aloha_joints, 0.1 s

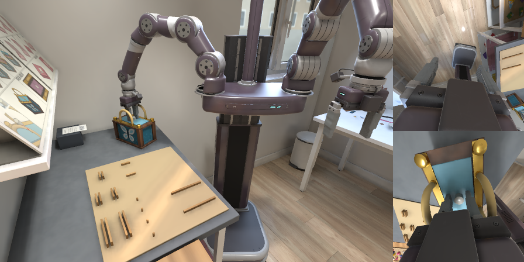R joints 112 37 37 76 0 31 10, -94 -580 140, 1 2 -100, -85 53 0, 34. L joints -4 22 1 113 0 44 4, 425 163 325, 0 0 -100, 0 -100 0, 94. Torso joints 817. Base. Camera 923 -259 578, -89 2 -45, 1 100 1
[-0.065, 0.390, 0.010, 1.977, 0.001, 0.766, 0.065, 1.00, 1.948, 0.638, 0.643, 1.330, 0.004, 0.548, 0.183, 0.36, 0.817, 0.000, 0.000, 0.000]

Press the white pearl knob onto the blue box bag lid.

[-0.064, 0.391, 0.010, 1.977, 0.001, 0.765, 0.063, 1.00, 1.949, 0.596, 0.634, 1.354, 0.003, 0.576, 0.183, 0.36, 0.817, 0.000, 0.000, 0.000]
